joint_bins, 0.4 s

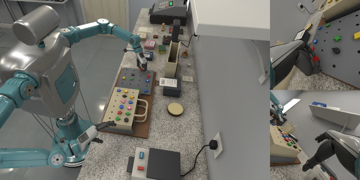R joints 9 95 -25 112 -141 -29 -139, 490 -316 154, 58 52 -63, 45 45 77, 96, tips 15 -12 123, 21 106 124, 4 106 125. L joints 90 59 -90 87 99 -48 -21, 571 299 43, 1 0 -100, -73 69 0, 11, tips 18 -28 106, 18 -64 108, 6 -44 70. Torso joints 297. Base. Camera 688 -697 859, -12 69 -72, 99 17 0

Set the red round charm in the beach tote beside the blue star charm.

128 129 128 128 129 128 128 255 128 128 128 128 128 128 128 128 128 157 121 121 172 100 116 197 0 128 128 128 128 128 128 128 128 125 128 128 128 128
